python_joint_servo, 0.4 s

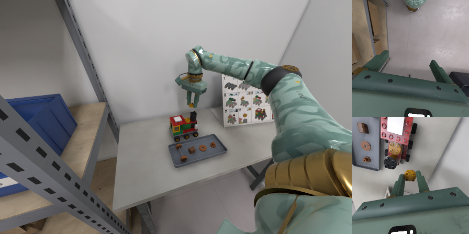R joints 130 68 -106 86 -123 119 -118, 536 -468 135, 0 -1 -100, 100 7 0, 31. L joints 75 140 -54 139 147 -99 95, 225 463 152, -1 -1 -100, -86 50 0, 110. Torso joints 182. Base. Head -42 36. Camera 205 -59 429, 60 -54 -59, -67 -74 0
right.servo_j([2.261, 1.191, -1.849, 1.496, -2.140, 2.074, -2.054])
right.gripper.move(0.031)
left.servo_j([1.312, 2.438, -0.942, 2.420, 2.562, -1.724, 1.649])
left.gripper.move(0.110)
torso.move(0.182)
base.move(0.000, 0.000, 0.000)
head.move(-0.733, 0.627)

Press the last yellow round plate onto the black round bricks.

right.servo_j([2.296, 1.284, -1.809, 1.756, -2.166, 2.156, -1.769])
right.gripper.move(0.000)
left.servo_j([1.312, 2.438, -0.941, 2.420, 2.563, -1.723, 1.650])
head.move(-0.733, 0.626)
